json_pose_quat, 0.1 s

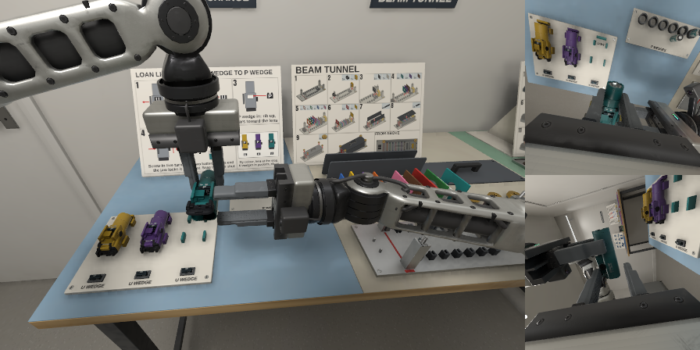R 365 20 167, 1 100 2, 0 2 -100, 40. L 411 47 180, 1 0 -100, -2 -100 0, 28. Base. Camera 127 -9 396, 80 -9 -59, -11 -99 0
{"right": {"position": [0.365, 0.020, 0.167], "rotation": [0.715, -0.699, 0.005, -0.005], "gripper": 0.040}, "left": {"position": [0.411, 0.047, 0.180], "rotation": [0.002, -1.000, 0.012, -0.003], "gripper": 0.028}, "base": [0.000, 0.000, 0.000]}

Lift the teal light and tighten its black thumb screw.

{"right": {"position": [0.370, 0.018, 0.173], "rotation": [0.714, -0.700, 0.008, -0.006]}, "left": {"position": [0.409, 0.046, 0.182], "rotation": [0.000, -1.000, 0.014, 0.000], "gripper": 0.000}}
